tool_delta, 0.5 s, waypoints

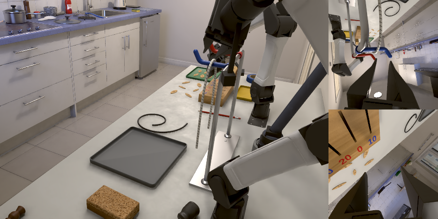R 223 387 1187, -80 55 -24, -18 -60 -78, 75. L 117 151 619, -14 53 84, -95 -30 3, 28. Camera 506, 2 44 90, 100 -5 0

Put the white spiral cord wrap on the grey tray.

L498498502500500505500
